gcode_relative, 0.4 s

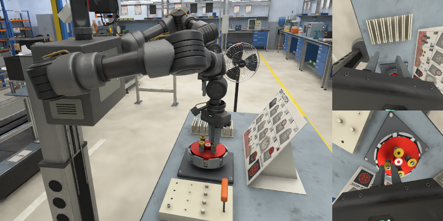R 537 -28 134, 0 0 -100, -68 73 0, 17. L 520 277 222, 0 0 -100, 90 -43 0, 46. Base. Camera 493 -869 575, -15 92 -36, 99 15 -2

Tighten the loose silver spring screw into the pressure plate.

T1 G91 G1 X-0.5 Y0.6 Z0.9 A0.0 B0.1 C50.9 S17.4
